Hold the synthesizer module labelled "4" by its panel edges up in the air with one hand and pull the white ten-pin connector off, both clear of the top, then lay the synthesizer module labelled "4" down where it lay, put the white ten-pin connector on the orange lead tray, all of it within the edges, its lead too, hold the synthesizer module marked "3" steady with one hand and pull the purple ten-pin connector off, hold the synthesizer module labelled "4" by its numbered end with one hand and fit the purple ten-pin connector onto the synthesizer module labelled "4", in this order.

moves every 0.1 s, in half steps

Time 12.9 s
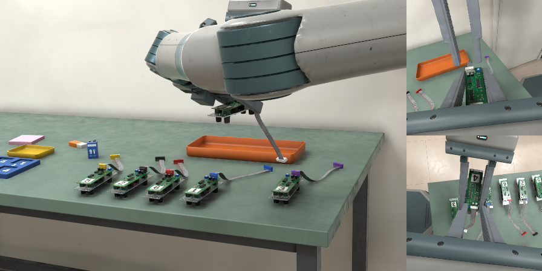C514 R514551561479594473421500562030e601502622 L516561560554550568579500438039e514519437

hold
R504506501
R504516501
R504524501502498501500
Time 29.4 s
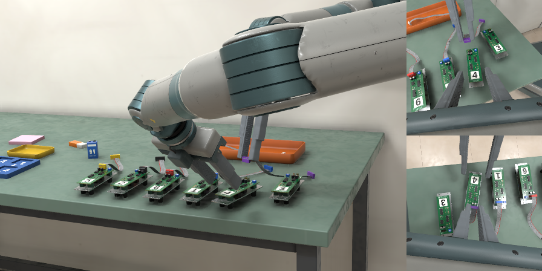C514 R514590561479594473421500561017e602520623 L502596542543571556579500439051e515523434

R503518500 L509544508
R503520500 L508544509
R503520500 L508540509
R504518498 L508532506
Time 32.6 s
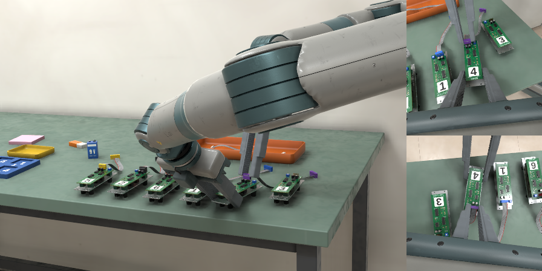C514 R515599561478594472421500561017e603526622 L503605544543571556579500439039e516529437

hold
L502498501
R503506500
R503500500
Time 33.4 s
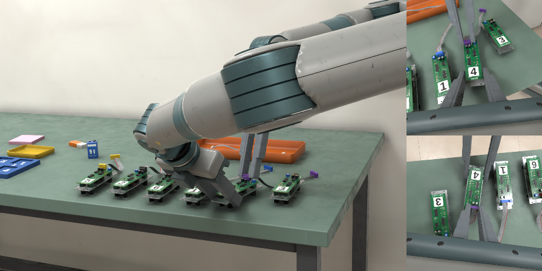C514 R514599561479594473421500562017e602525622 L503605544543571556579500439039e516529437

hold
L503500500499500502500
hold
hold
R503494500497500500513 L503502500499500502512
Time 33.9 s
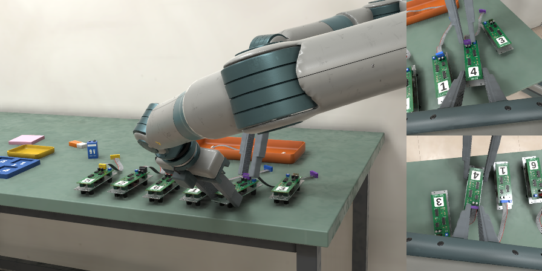C514 R514599561479594473421500562017e602525622 L503605544544570556579500439039e516529437

hold
L503500500
hold
R504488501 L501486498
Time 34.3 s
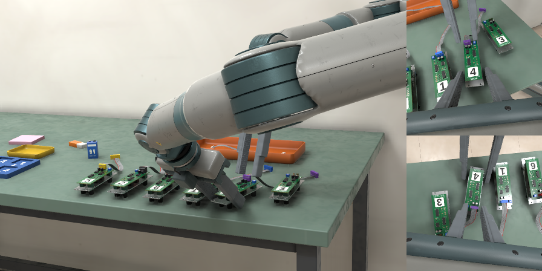C514 R514598561479594472421500562030e603525622 L503605544543571556579500439051e516529437

R504466501 L500468497
R508436506 L495442491e496466489
R513410513 L490418484
R518394523 L483406473
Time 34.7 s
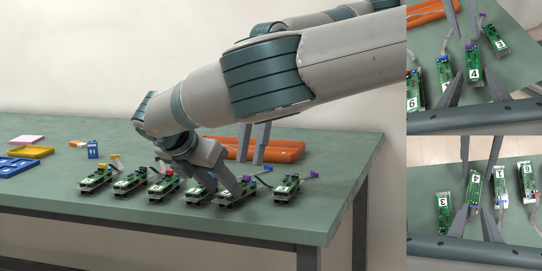C514 R515590562479594472421500562030e603520624 L502598543543571556579500439051e515525435

R522384526 L477402468
R524394528 L477412468
R520410522 L481430473
R516440516501498498500 L490454481
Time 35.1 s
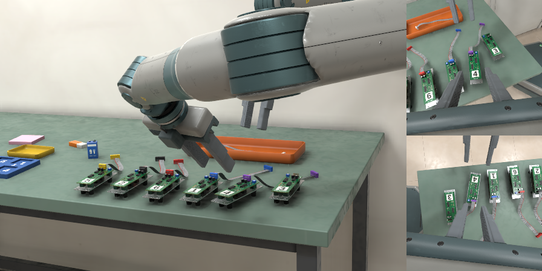C514 R518572566478594472421500562030e607510628 L498583538543571556579500439051e515518430

L495474491
hold
R503496503500500500500
hold
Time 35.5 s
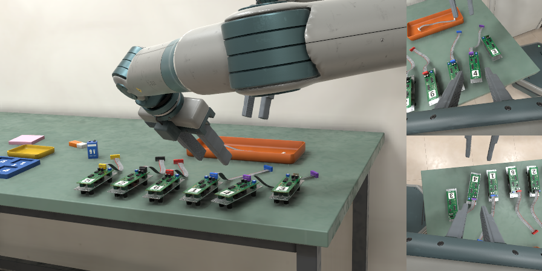C514 R519569567479594473421500561030e607508629 L497580536543571556579500439051e516517429

hold
hold
hold
hold
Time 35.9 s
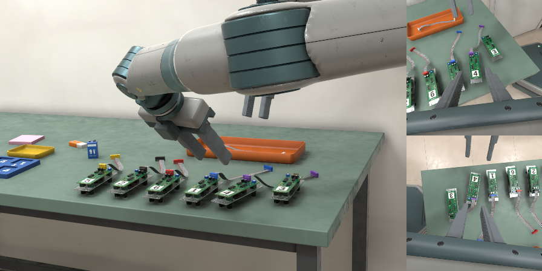C514 R519568567479594473421500561030e607508629 L497580536543571556579500439051e516516429

hold
hold
hold
hold
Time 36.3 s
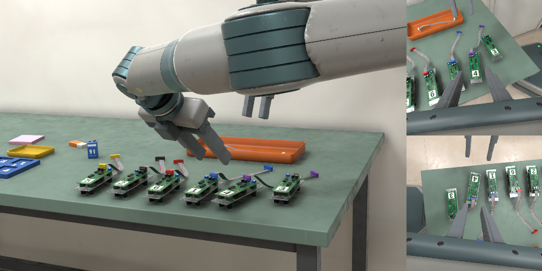C514 R519568567479594473421500561030e607508629 L497580536543571556579500439051e516517429

hold
R503498500
done
